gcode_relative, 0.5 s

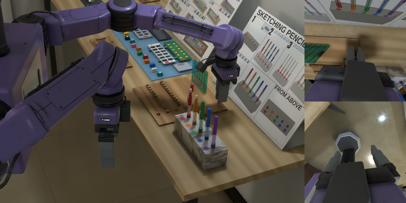R 341 -202 246, 0 0 -100, 0 -100 0, 94. L 648 300 54, 0 0 -100, 29 -96 0, 10. Base. Camera 442 -1065 953, -1 83 -56, 100 2 2

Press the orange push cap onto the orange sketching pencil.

T2 G91 G1 X-41.8 Y-72.1 Z67.4 A0.0 B0.0 C0.0 S0.0
